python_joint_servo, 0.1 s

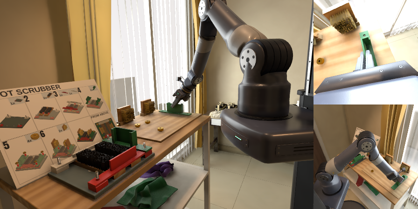R joints 77 58 87 -93 -23 -118, 272 -544 68, 49 -42 -76, -64 -77 1, 5. Torso joints 536. Base. Camera 417 587 314, -4 -98 -20, -100 5 -6
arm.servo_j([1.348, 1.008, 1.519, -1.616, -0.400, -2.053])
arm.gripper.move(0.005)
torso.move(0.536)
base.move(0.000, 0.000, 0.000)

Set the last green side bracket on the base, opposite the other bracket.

arm.servo_j([1.306, 0.918, 1.603, -1.595, -0.377, -2.041])
arm.gripper.move(0.000)
